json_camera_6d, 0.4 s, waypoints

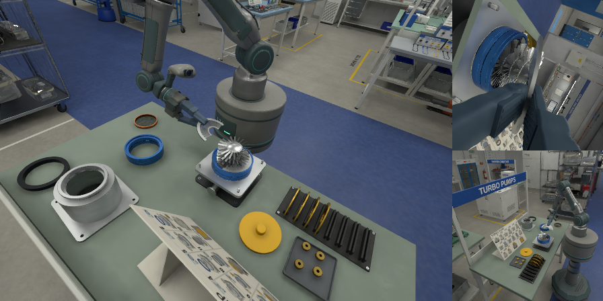R -82 -101 743, 78 62 -6, 43 -61 -66, 3. Base. Camera 647, 10 -72 -69
{"arm": {"position": [-0.082, -0.101, 0.743], "rotation": [0.452, -0.491, 0.745, 0.432, -0.610, -0.664], "gripper": 0.003}, "base": [0.000, 0.000, 0.000]}

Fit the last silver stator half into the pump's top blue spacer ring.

{"arm": {"position": [-0.087, -0.065, 0.778], "rotation": [0.573, -0.527, 0.628, 0.286, -0.589, -0.756], "gripper": 0.000}, "base": [0.000, 0.000, 0.000]}
